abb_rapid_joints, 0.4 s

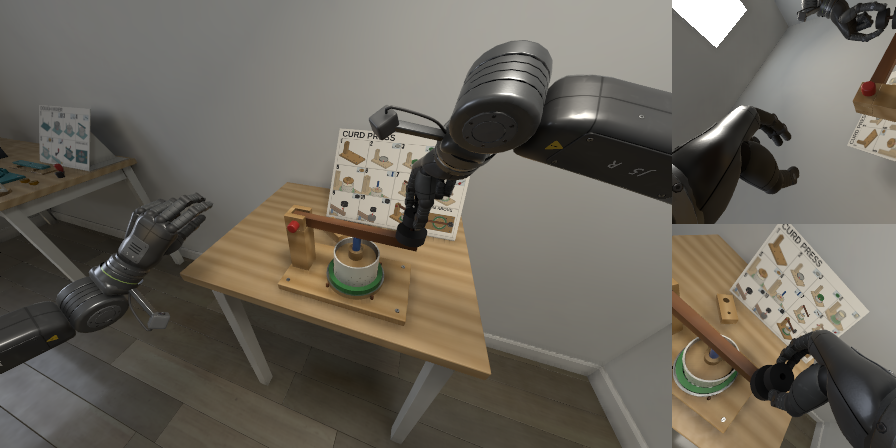R joints 126 38 -87 106 -100 91 -107, 520 -128 223, -1 2 -100, 99 -10 -1, 35, tips 16 21 124, 23 71 125, 6 71 125, -10 43 56, -22 42 51. L joints 65 82 -70 110 -116 -45 159, 548 293 203, 94 -33 1, 19 51 -84, 38, tips 14 -20 124, 24 -73 125, 6 -73 125, -10 -40 66, -22 -39 60. Torso joints 174. Base. Head 2 26. Camera 176 5 450, 81 3 -59, 4 -100 -1
T_ROB_R: MoveAbsJ [126.2,38.2,-86.6,105.6,-99.5,91.4,-107.3], vmax, fine, tool0;
T_ROB_R: g_MoveTo 34.5;
T_ROB_R: Set_thumb [15.6,21.4,124.1];
T_ROB_R: Set_index [23.5,71.2,125.3];
T_ROB_R: Set_middle [6.3,70.6,124.7];
T_ROB_R: Set_ring [-10.0,43.2,55.7];
T_ROB_R: Set_little [-21.9,41.9,51.0];
T_ROB_L: MoveAbsJ [64.9,81.7,-70.3,109.8,-115.9,-45.4,159.1], vmax, fine, tool0;
T_ROB_L: g_MoveTo 38.3;
T_ROB_L: Set_thumb [14.2,-19.9,123.9];
T_ROB_L: Set_index [23.7,-73.2,125.2];
T_ROB_L: Set_middle [6.3,-73.1,124.7];
T_ROB_L: Set_ring [-10.1,-40.3,66.0];
T_ROB_L: Set_little [-21.6,-39.0,59.7];
Set_torso [174.3];
Set_base [0.0,0.0,0.0];
Set_head [2.1,25.9];

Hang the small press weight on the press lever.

T_ROB_R: MoveAbsJ [124.7,38.7,-87.4,107.7,-101.5,90.3,-105.6], vmax, fine, tool0;
T_ROB_R: g_MoveTo 19.5;
T_ROB_R: Set_thumb [16.5,37.6,120.3];
T_ROB_R: Set_index [22.1,62.1,123.3];
T_ROB_R: Set_middle [6.2,64.5,122.7];
T_ROB_R: Set_ring [-10.3,42.6,55.8];
T_ROB_R: Set_little [-21.2,41.1,50.8];
T_ROB_L: g_MoveTo 38.1;
T_ROB_L: Set_thumb [14.3,-19.3,123.9];
T_ROB_L: Set_index [23.7,-73.8,125.3];
T_ROB_L: Set_middle [5.8,-73.3,124.7];
T_ROB_L: Set_ring [-10.1,-40.2,66.1];
T_ROB_L: Set_little [-21.1,-39.0,59.3];
Set_base [0.1,0.0,0.0];
